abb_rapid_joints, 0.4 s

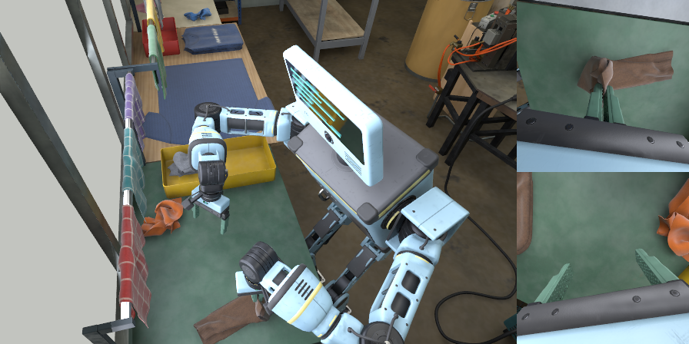R joints 118 46 -78 116 -94 93 -135, 490 -183 145, 17 7 -98, 40 -92 0, 100. L joints 116 28 -77 102 -91 101 -44, 494 102 136, 0 0 -100, 89 -45 0, 5. Torso joints 366. Base. Camera 714 411 1086, -38 -55 -75, -83 55 2
T_ROB_R: MoveAbsJ [118.0,46.0,-78.1,115.9,-94.2,92.9,-134.6], vmax, fine, tool0;
T_ROB_R: g_MoveTo 100.2;
T_ROB_L: MoveAbsJ [116.3,28.0,-77.2,101.8,-91.0,101.5,-43.5], vmax, fine, tool0;
T_ROB_L: g_MoveTo 4.9;
Set_torso [365.9];
Set_base [0.0,0.0,0.0];

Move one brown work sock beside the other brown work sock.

T_ROB_L: MoveAbsJ [115.8,25.2,-78.1,95.7,-91.4,101.5,-42.7], vmax, fine, tool0;
T_ROB_L: g_MoveTo 0.0;
Set_base [-0.1,0.2,0.0];
